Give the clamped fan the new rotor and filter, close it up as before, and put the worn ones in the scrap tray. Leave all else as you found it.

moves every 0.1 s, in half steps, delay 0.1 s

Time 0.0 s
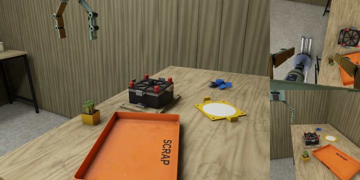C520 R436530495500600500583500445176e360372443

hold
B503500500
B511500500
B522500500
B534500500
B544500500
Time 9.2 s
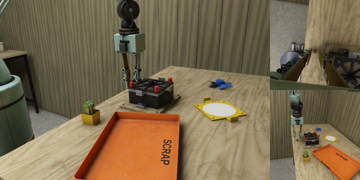C520 R492585509500600500583500444033e443392495

R501402479
R501412459
R501434439
R501466416
R501490399
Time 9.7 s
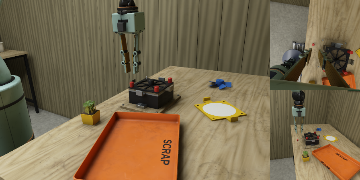C520 R492564498501600501583500444033e428380483

R502502393
R502506400
R499516423
R500526447
R501534474
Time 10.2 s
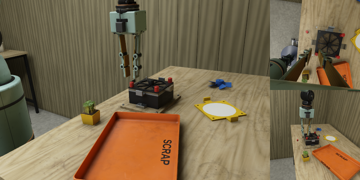C520 R492565475500600502583501444033e430381470

R501536492
R500528500
R498518501
R500506500
hold
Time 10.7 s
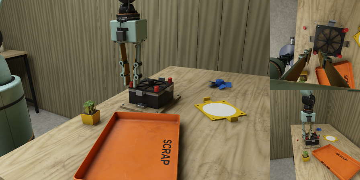C520 R492572473500600500583500444033e435384471

hold
R498500501500500500467
R500500500
hold
hold
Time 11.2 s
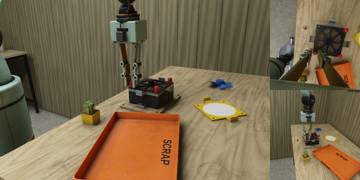C520 R492572473500600500583500444017e435384471

hold
hold
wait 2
R500486500
R498472501
R488464507
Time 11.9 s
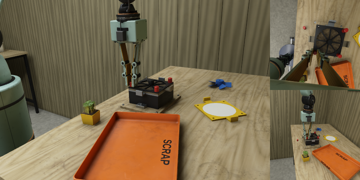C520 R492569473500600500583500444017e433383471

R475474517
R450494533
R431516545
R436554541500500500500
R451582532
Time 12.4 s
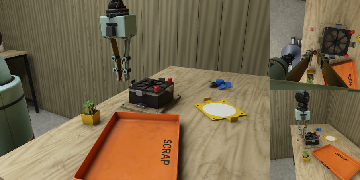C520 R480571481501600499583498444017e428380476

R472596519
R484590509
R494568502
R498548501
R497526500
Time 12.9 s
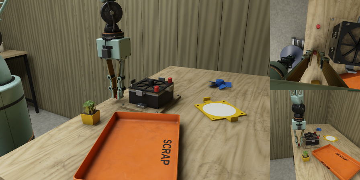C520 R475591484500600500583500444017e446392480

R500516500500500500516
R500506500500500500500
R500502500
hold
hold
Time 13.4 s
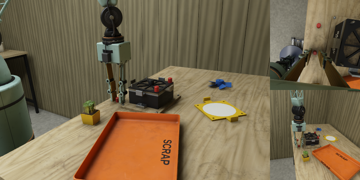C520 R475593484500600500583500444033e448394480

hold
R500484500
R500464500
R500444500
R503432498
R512414493
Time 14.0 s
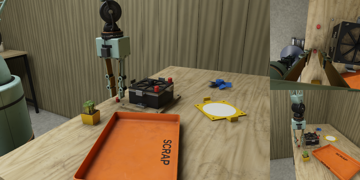C520 R475585484500600500583500444033e438386479

R524404485
R545414471
R565436456
R583464447
R591486441
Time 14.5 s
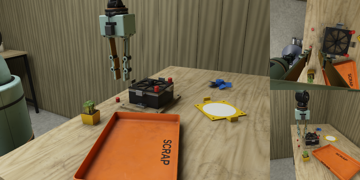C520 R486564477500600501583500444033e426379472

R596500437
R594504436
R588506441
R582510445
R563516460
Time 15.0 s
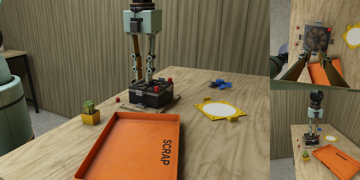C520 R509564461498600501583502444033e439387463

R541524471
R520532487
R508536494
R500528500
R500518500
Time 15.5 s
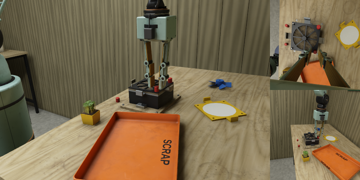C520 R517571456499600500583501444033e447392461

hold
hold
hold
R500500500500500500467
hold
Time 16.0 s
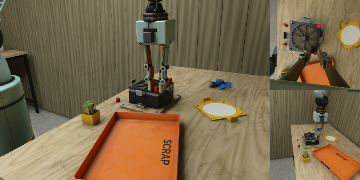C520 R517572456500600500583500444033e447392461

hold
hold
hold
hold
hold
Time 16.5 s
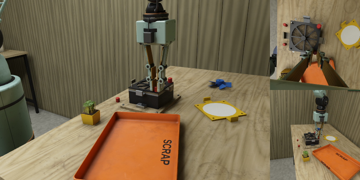C520 R517572456500600500583500444017e447392461

hold
R500486500
R502472499
R512458493
R531470484
R560494470
R579516458
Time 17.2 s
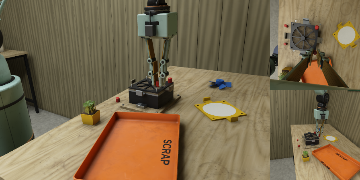C520 R521565454500600500583500444017e446392459

R577554459
R561582468
R540598480
R520594490
R508574497
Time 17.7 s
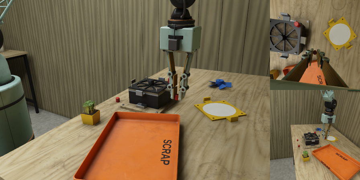C520 R537583446498600501583503444017e464409454

R502552499
R498530501
R498518501499500498516
hold
R500504500
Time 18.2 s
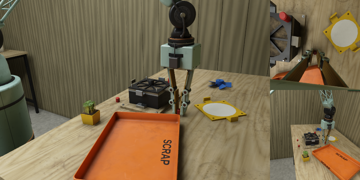C520 R537593446500600500583500444021e468413454

hold
hold
hold
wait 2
R500482500
R500464500
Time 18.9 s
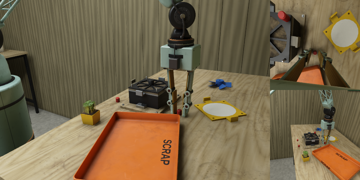C520 R537593446500600500583500444033e468412454

R498444501
R500432503
R498412511
R497402522
R496414541
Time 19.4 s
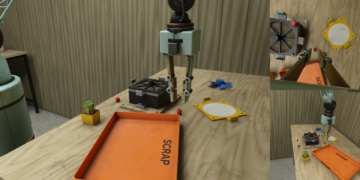C520 R537575447501600500583499444033e457401457

R495434559
R492466582
R489490598501500502500
R489504604
R488506597
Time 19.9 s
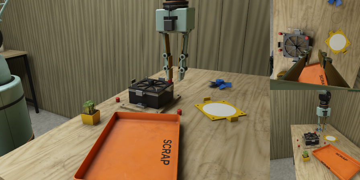C520 R535564467501600499583499444033e451395469

R491512574
R495524549
R498534524
R500534507
R500526500
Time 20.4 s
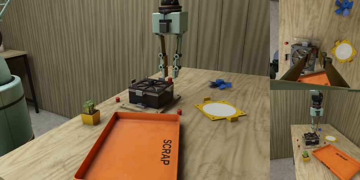C520 R533569481500600499583499444033e454398476

R500516497
R500506500
R500502500
hold
R500500500500500500467
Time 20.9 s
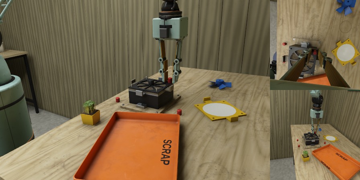C520 R533572481500600500583500444033e455399475

hold
hold
hold
hold
hold
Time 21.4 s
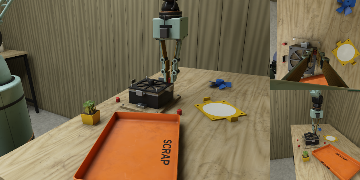C520 R533572481500600500583500444017e455399475

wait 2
R500486500
R502472499
R512460496
R530470490
R558496481
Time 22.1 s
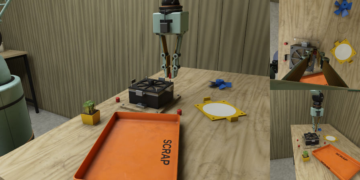C520 R536566480501600500583499444017e453397475

R578518474
R578556474
R560584480
R538598487
R518594494
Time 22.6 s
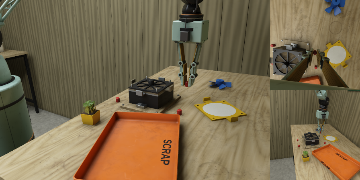C520 R552580474498600500583502444017e469413472

R508572497
R502552499
R500530500
R498518501499500498516
R500508500500500500500
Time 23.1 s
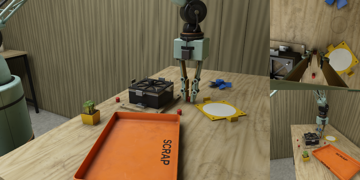C520 R553593474500600500583500444017e475420472

hold
hold
hold
hold
R500484500
R498464501
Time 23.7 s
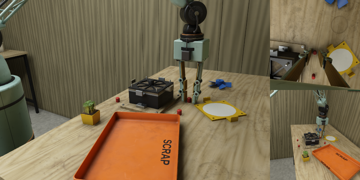C520 R553593474500600500583500444033e474420472

R497444500
R493432500
R481414502
R465404504500500500507
R440414503
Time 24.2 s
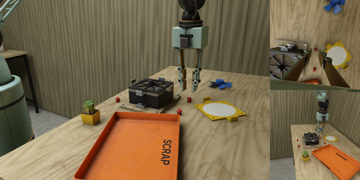C520 R550575474501600500583499444033e463406472

R418436505
R402464507
R393484508
R393500508
R402506507
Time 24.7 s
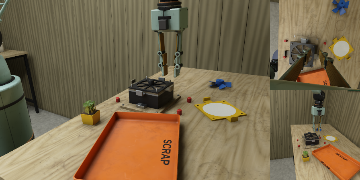C520 R527563476502600500583498444040e444390472

R424516505
R451524502
R476534501
R492536499
R500528500
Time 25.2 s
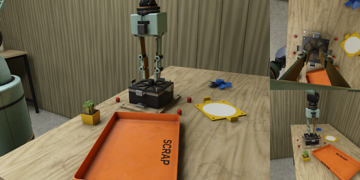C520 R513569477501600500583499444040e443389473

R500516500
R500506500
hold
hold
R500500500500500500460
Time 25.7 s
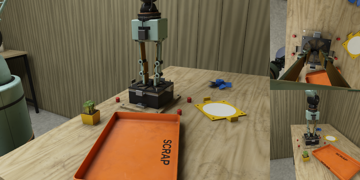C520 R513572477500600500583500444040e445391473

R500500500
hold
hold
hold
hold
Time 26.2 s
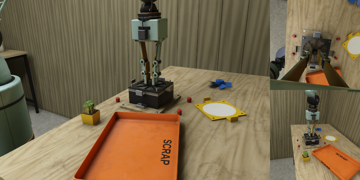C520 R513572477500600500583500444022e445391473

hold
hold
R500482500
R500466500
R500458497
R504464492
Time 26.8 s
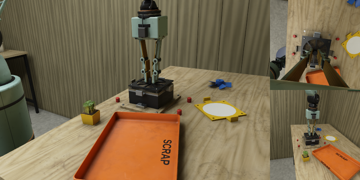C520 R513567477501600500583499444022e441388473

R518474471501496502500
R530482447501492502500
R545490423500488500500
R551494411499488498500
R554498406497486500500
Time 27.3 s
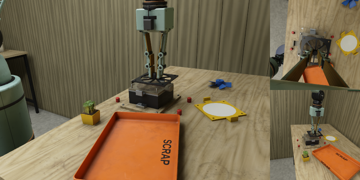C520 R520562464500600501586501450022e443389464

R556502405497486500500
R554502406496486498500
R554506406498486497500
R555508408498486497500
R554514406496486498500
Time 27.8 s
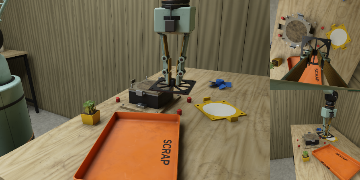C520 R534562440499600502592502461022e452397450

R553518407496488498500
R552526410496488495500
R553534412496486495500
R550544414498486497500
R546558422498488497500
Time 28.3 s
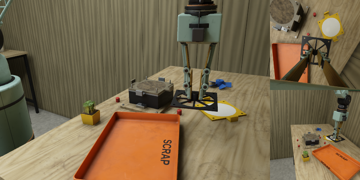C520 R548568416499600501596502473022e462410437

R539572433498492497500
R528578454496494495500
R517576472496496495500
R509560488
R503542498
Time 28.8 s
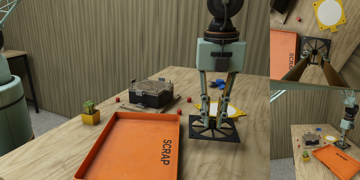C520 R555587403499600501598501479022e472424428

R500526500
R500514500497500500517
R501506502
hold
hold
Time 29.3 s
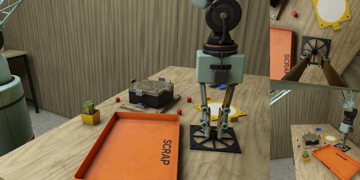C520 R556592403500600500598500479030e474426428

hold
hold
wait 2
R500482500
R498464501
R495442506
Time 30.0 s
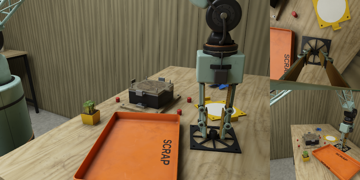C520 R556590403500600500598500479039e472424429

R493432518500502500500
R483426543501508502500
R473428571501514502480
R466444591500516500500
R462460602501518502500
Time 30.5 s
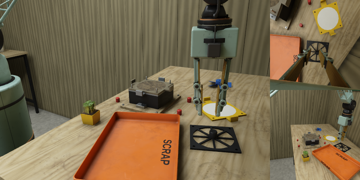C520 R551572413501600500596499472032e462410439

R459476604502518503500
R460486606502518503500
R459492609502518503500
R459496609502520503500
R460500606502520503500
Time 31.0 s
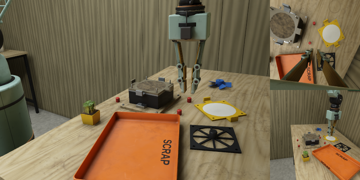C520 R541567441501600499590499457019e455400455

R459504601502518503500
R467510585502514503500
R476516564504510502500
R487526535504506502500
R495530514
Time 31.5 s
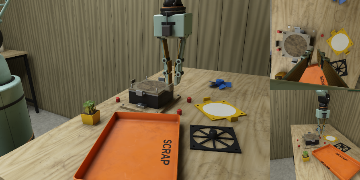C520 R532569463501600499583499445019e453397466

R501526502
R502516499
R499506498
hold
R500500500
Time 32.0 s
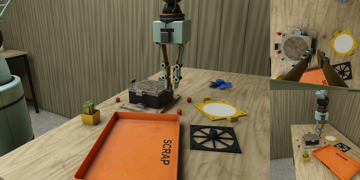C520 R532574464500600500583500444019e455399465

R501500502500500500480
hold
hold
hold
hold
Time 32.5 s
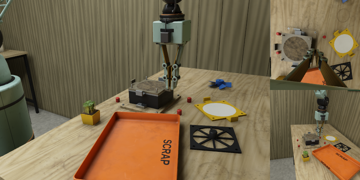C520 R532574464500600500583500444006e456399465

hold
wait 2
R500482500
R500464500
R499454498
R499458496
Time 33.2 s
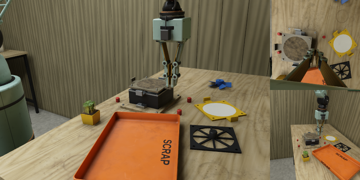C520 R532569464500600500583500444005e452396466

R496468475500496500500
R491474452500490500500
R486488425501486502500
R481494406501482502500
R481500396500480500500
